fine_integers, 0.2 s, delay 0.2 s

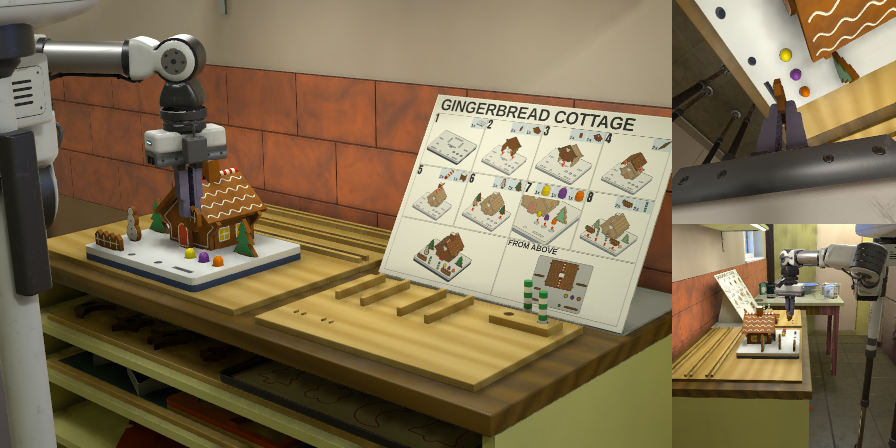R 573 -1 974, 0 0 -100, 89 -45 0, 6. Base. Camera -602 -1051 1360, 80 54 -26, 55 -83 -2
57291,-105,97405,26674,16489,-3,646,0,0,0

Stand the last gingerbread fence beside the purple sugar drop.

55076,177,92582,24091,20108,4,46,1,0,0
